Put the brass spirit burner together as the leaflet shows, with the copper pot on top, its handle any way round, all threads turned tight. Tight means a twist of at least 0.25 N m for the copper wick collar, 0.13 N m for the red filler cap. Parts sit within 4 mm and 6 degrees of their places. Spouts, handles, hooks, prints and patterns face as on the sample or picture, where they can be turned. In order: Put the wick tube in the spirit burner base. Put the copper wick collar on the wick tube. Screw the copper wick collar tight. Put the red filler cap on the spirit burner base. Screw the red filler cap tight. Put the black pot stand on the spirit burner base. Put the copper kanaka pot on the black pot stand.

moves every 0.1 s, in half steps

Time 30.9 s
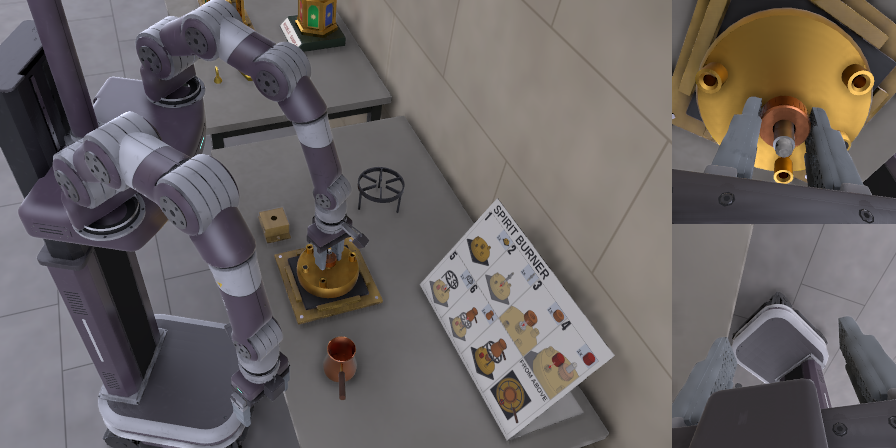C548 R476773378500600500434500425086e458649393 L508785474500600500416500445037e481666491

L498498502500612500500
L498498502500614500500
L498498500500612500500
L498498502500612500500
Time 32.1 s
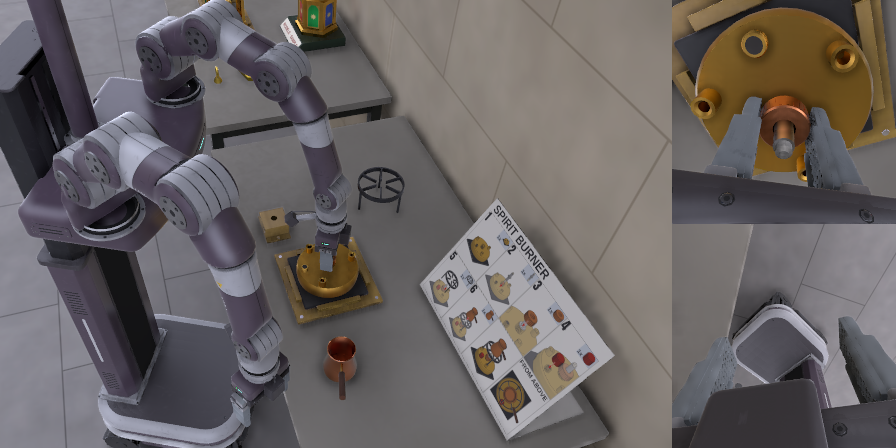C548 R476773378500600500434500425086e458649393 L508785474500600500532500595037e481666492

L498498502500612500500
L498498502500612500500
L498498502500614500500
L498498502500614500500
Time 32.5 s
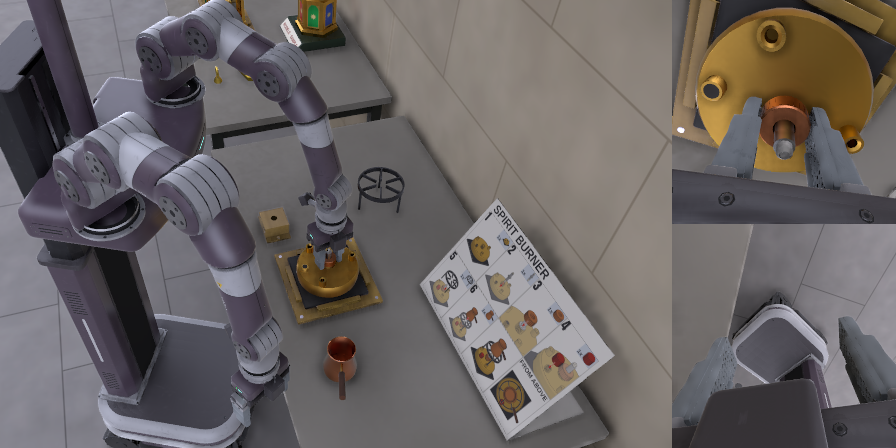C548 R476773378500600500434500425086e458649393 L508785474500600500592500540037e481666492

L498498502500612500500
L498498502500612500500
L498498502500614500500
L498498502500614500500
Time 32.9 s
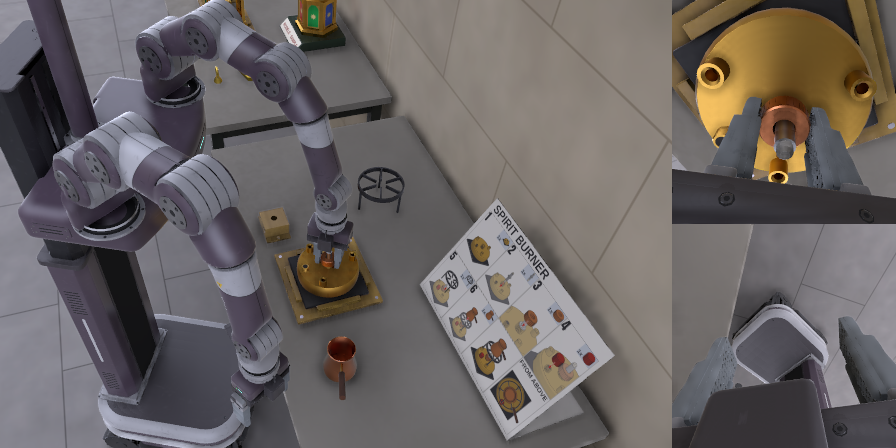C548 R476773378500600500434500425086e458649393 L508785474500600500591500460037e481666492

L498498502500614500500
L498498502500612500500
L498498502500612500500
L498498500500612500500
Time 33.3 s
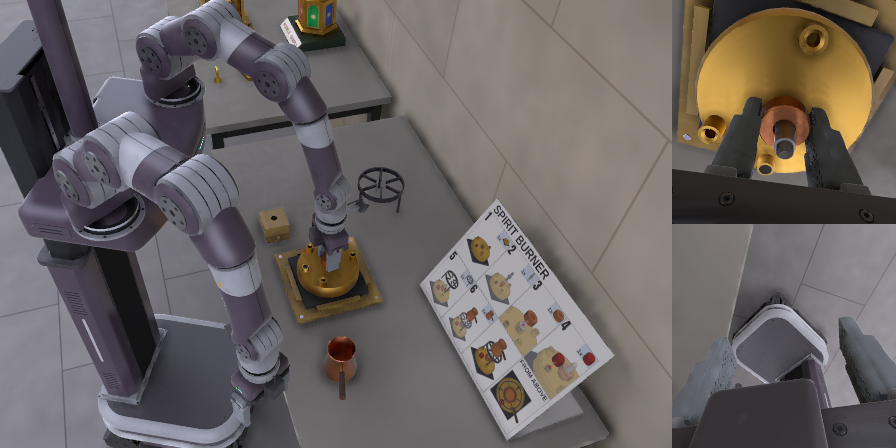C548 R476773378500600500434500425086e458649393 L508785474500600500542500409037e481666491

L498498500500614500500
L498498502500598500500
L498498502500554500500
hold
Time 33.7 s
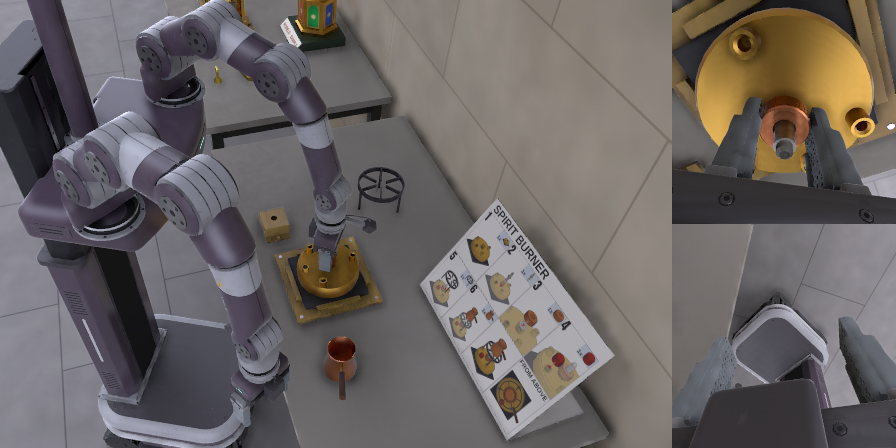C548 R476773378500600500434500425086e458649393 L508785474500600500470500405037e481666491

hold
L498498502500500500510
L498498502500500500508
L498498502500496500500
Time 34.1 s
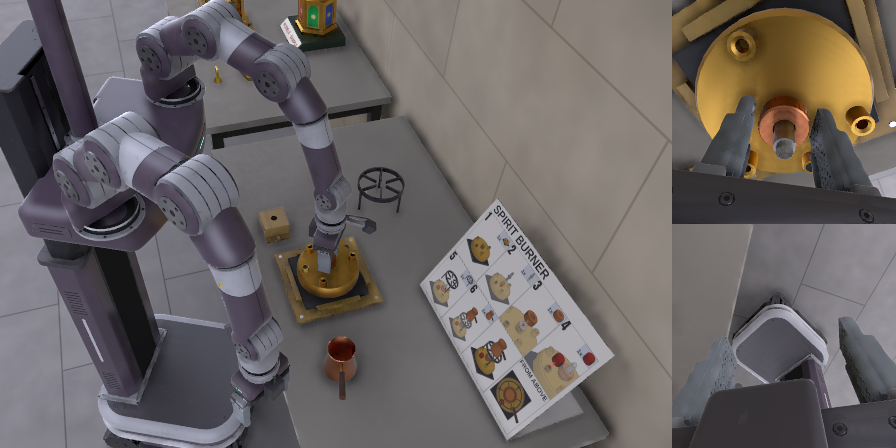C548 R476773378500600500434500425086e458649393 L508785474500600500468500405045e481666491

L498498502500462500500
L498498502500420500500
L498498502500394498500
L498498502500388498500
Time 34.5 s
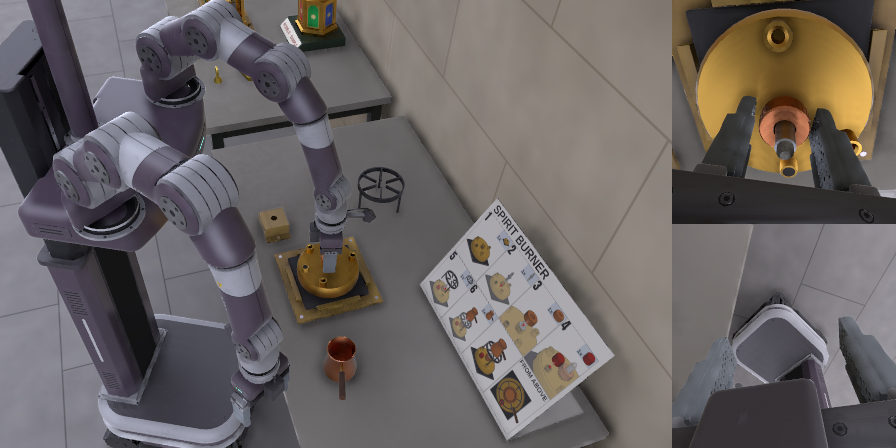C548 R476773378500600500434500425086e458649393 L508785474500600500516500401045e481666491

L498498502500388500500
L498500502500386500500
L498500500500386500500
L496498501500386500500
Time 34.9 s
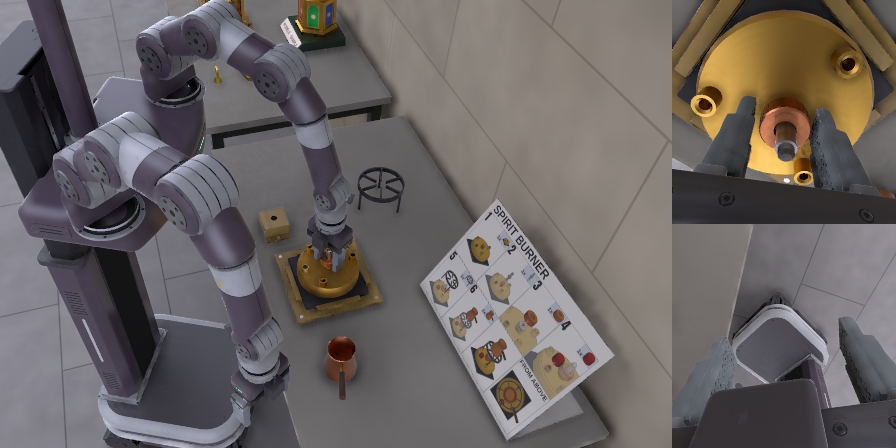C548 R476773378500600500434500425086e458649393 L508785474500600500577500437045e481666491

L498498502500388500500
L498498502500388500500
L498498502500386500500
L498498502500386498500
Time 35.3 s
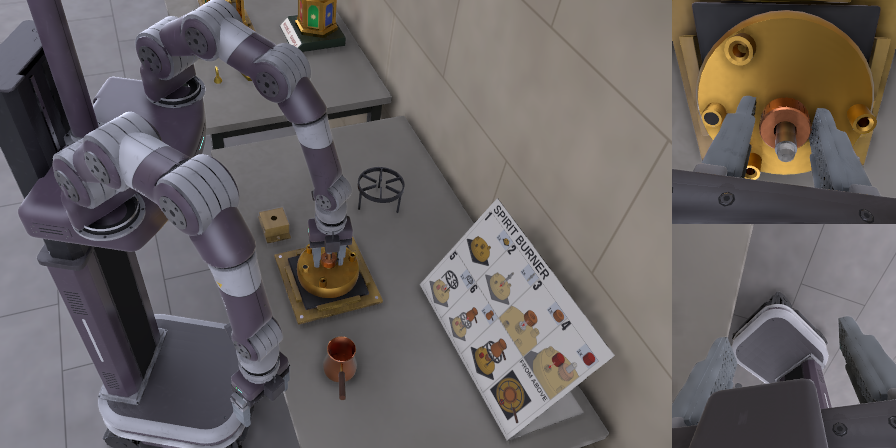C548 R476773378500600500434500425086e458649393 L508785474500600500597500524045e481666491

L498498502500386498500
L498498502498388500500
L498498502498388500500
L498498502500386500500
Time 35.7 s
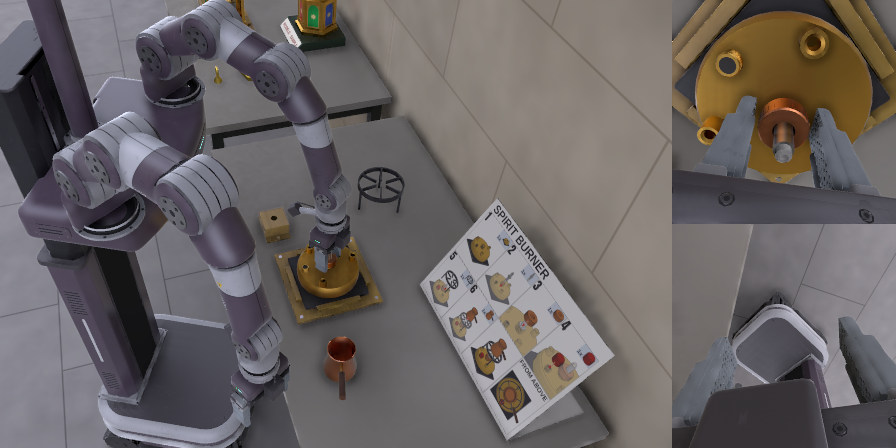C548 R476773378500600500434500425086e458649393 L508785474500600500548500588045e481666492

L498498500500386500500
L498498500500388500500
L498500502500388500500
L498500502500386500500
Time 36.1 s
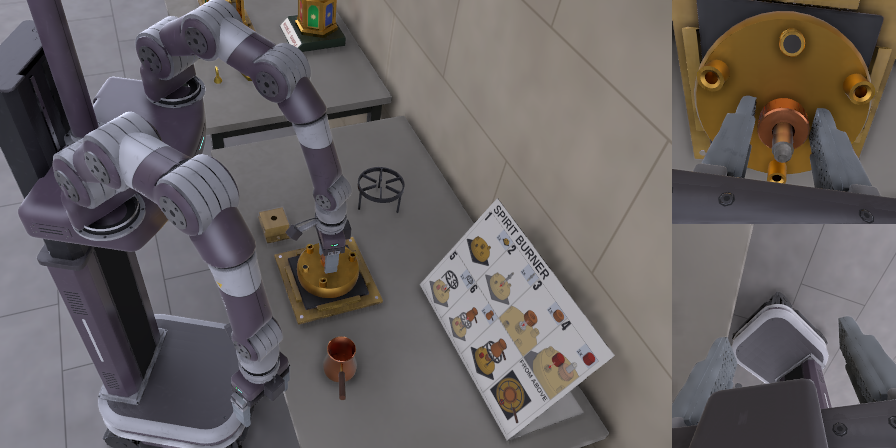C548 R476773378500600500434500425086e458649393 L508785474500600500467500595045e481666491

L498498502500386498500
L498496502500388498500
L498498502498388500500
L498498502498386500500
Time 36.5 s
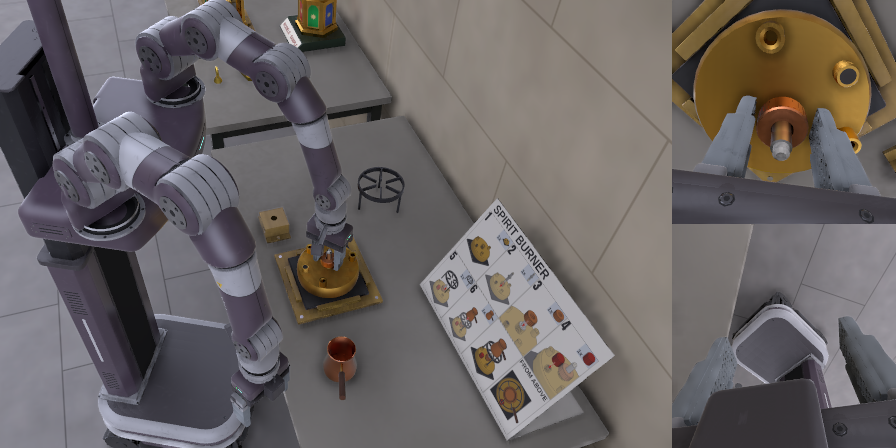C548 R476773378500600500434500425086e458649393 L508785474500600500413500549045e481666492

L498498500500386500500
L498498500500386500500
L498500502500388500500
L498498502500390498500
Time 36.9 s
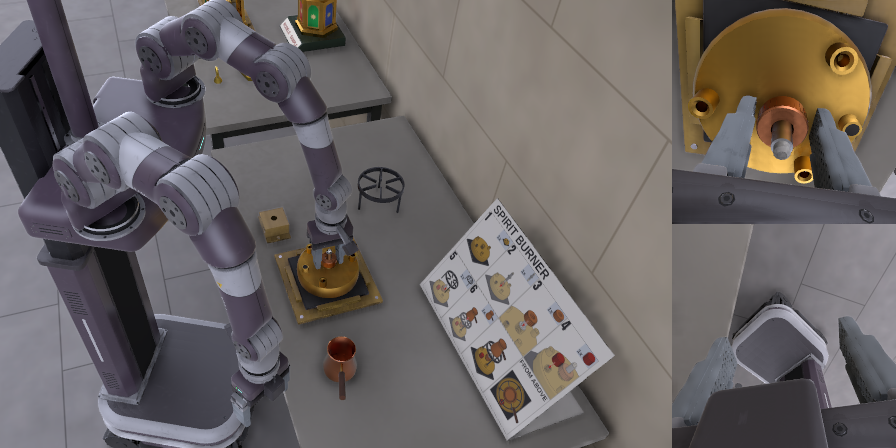C548 R476773378500600500434500425086e458649393 L508785474500600500409500459045e481666492

L498498502500424498500
L498498502500468500500
hold
hold
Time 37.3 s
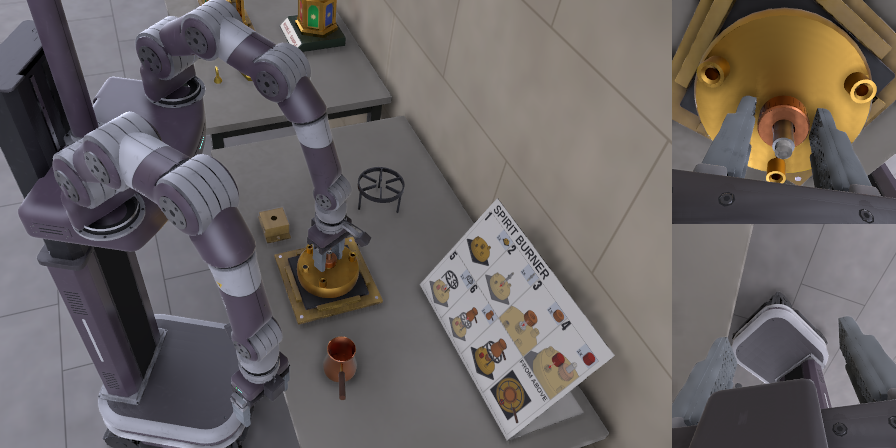C548 R476773378500600500434500425086e458649393 L508785474500600500428500431045e481666492

L498498500500500500480
hold
hold
L498498502
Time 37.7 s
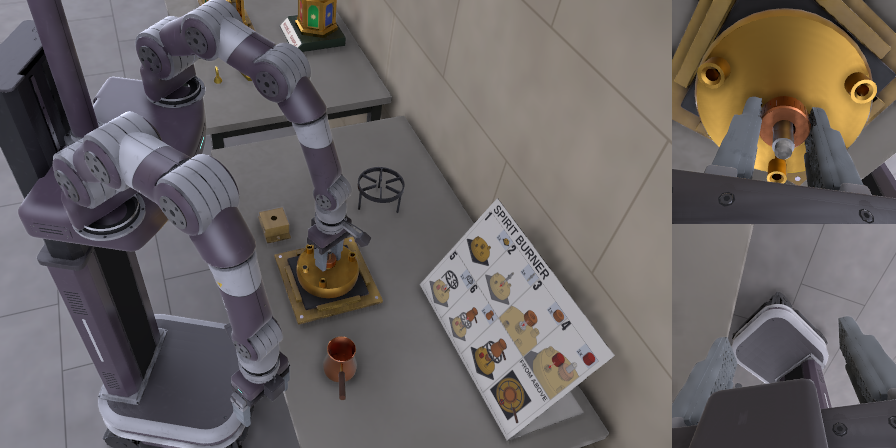C548 R476773378500600500434500425086e458649393 L508785474500600500428500431037e481666491

L498498502500504500500
L498498502500538500500
L498498502500582500500
L498498502500606500500
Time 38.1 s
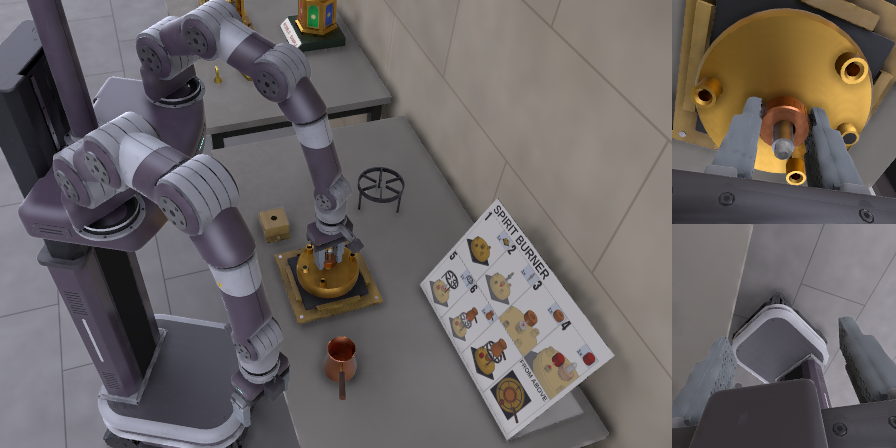C548 R476773378500600500434500425086e458649393 L508785474500600500411500454037e481666491

L498498502500612500500
L498498502500614500500
L498498502500614500500
L498498502500612500500
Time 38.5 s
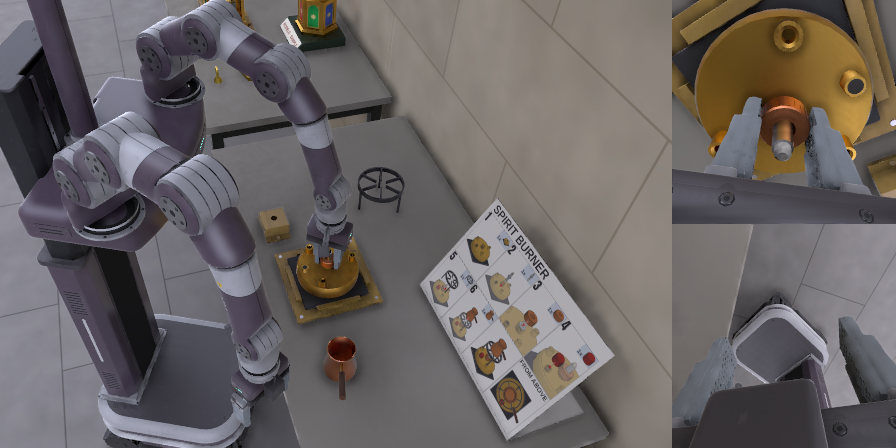C548 R476773378500600500434500425086e458649393 L508785474500600500410500544037e481666491

L498498502500610500500
L498498502500588500500
L497498503500560500500
L497498503500542500500
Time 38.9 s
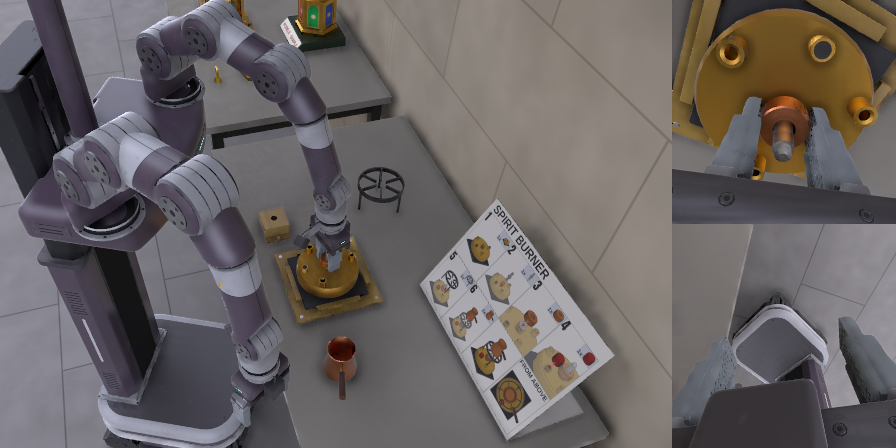C548 R476773378500600500434500425086e458649393 L508785474500600500448500586037e481666491

L498498502500538500500
L498498502500538500500
L498498502500540500500
L498498502500562500500
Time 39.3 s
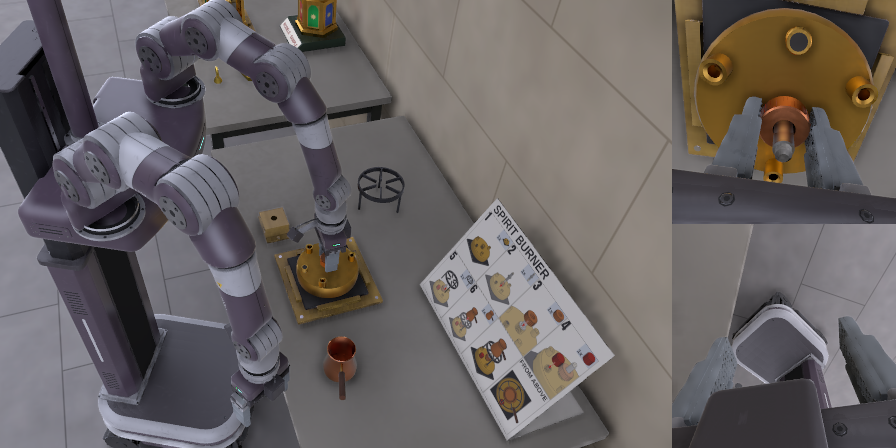C548 R476773378500600500434500425086e458649393 L508785474500600500476500597037e481666491

L498498502500590500500
L498498502500608500500
L498498502500612500500
L498498502500612500500
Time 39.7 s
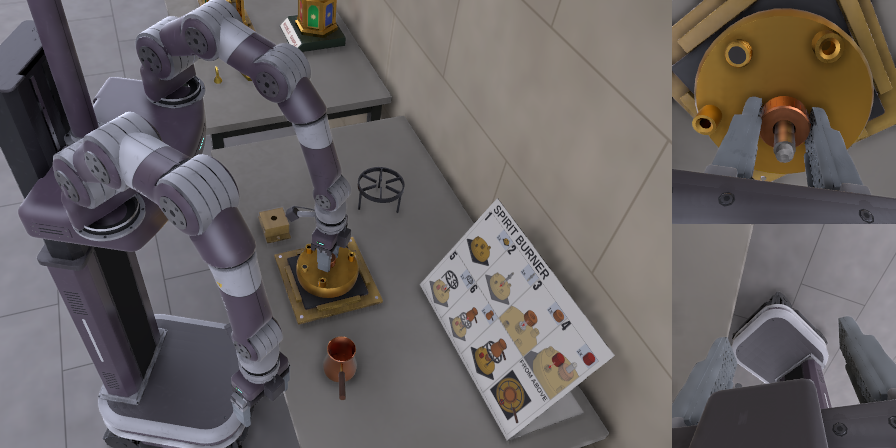C548 R476773378500600500434500425086e458649393 L508785474500600500551500586037e481666491

L498498502500610500500
L498498502500590500500
L498498502500560500500
L498498502500542500500
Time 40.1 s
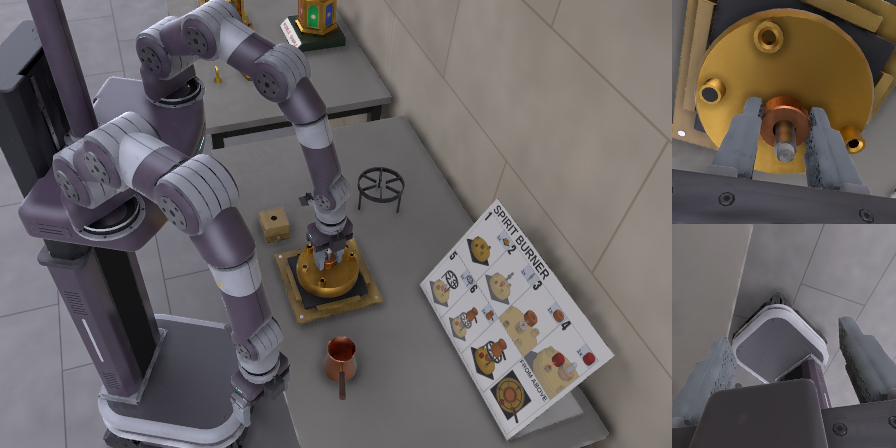C548 R476773378500600500434500425086e458649393 L508785474500600500590500544037e481666491

L498498502500538500500
L498498502500538500500
L498498502500538500500
L498498502500562500500
